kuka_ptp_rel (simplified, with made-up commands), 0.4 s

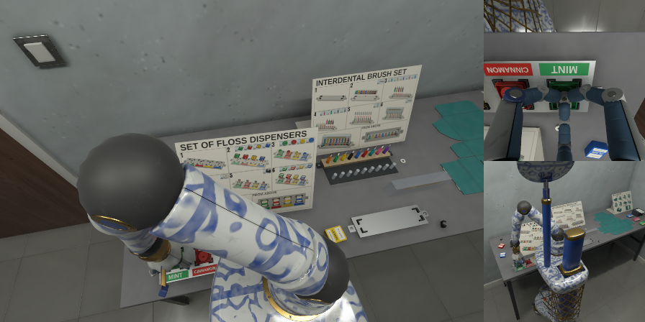R joints -70 39 -2 129 6 12 2, 187 317 28, 0 0 -100, 49 87 0, 12, tips 0 -14 132, 12 7 133, -13 8 133. Torso joints 568. Base. Head -10 57. Camera 9 139 799, 54 -10 -83, -17 -98 0

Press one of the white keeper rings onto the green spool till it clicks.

PTP_REL {A1 0.04, A2 0.61, A3 0.09, A4 -0.17, A5 0.03, A6 -0.43, A7 0.00}
GRIP(0.0)
SET_thumb({thumb_x 0.0, thumb_y 1.7, thumb_z -1.4})
SET_index({index_x -2.9, index_y -1.2, index_z -2.1})
SET_middle({middle_x 3.0, middle_y -2.0, middle_z -2.4})
